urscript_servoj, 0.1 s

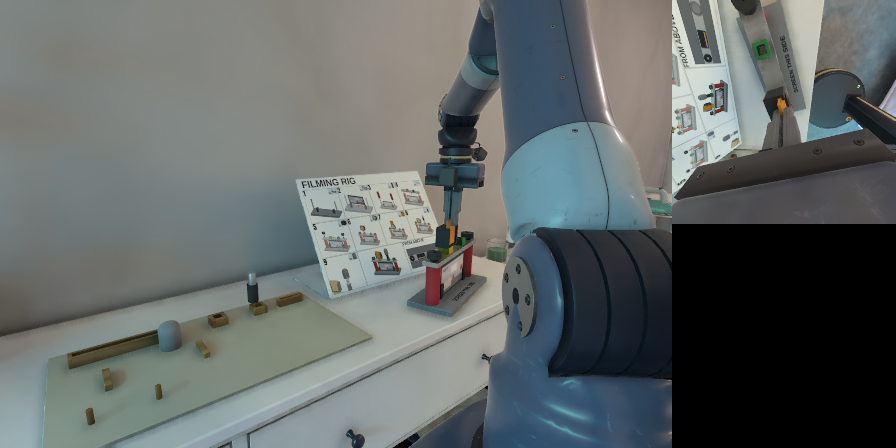R joints 42 37 70 1 72 32, 441 -335 1101, 2 0 -100, -96 -29 -2, 3. Torso joints 585. Base. Camera -45 331 1263, 79 -58 -21, -59 -80 -1
servoj([0.7245, 0.6424, 1.2241, 0.0111, 1.2618, 0.5517])
rq_move(249)
set_torso([0.585])
set_base([0.000, 0.000, 0.0000])

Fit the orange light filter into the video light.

servoj([0.7212, 0.6405, 1.2213, 0.0066, 1.2731, 0.5566])
rq_move(255)
set_torso([0.584])
